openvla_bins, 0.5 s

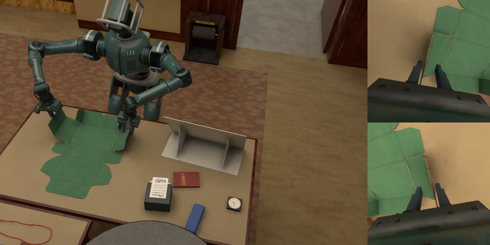R -698 -22 1904, 13 71 70, -97 -6 24, 34. L -300 48 1852, -18 67 72, -96 -27 2, 34. Base. Camera 1470, 2 -70 -72

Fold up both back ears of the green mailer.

119 131 77 123 126 132 95 123 132 76 122 129 126 96 128 128 128
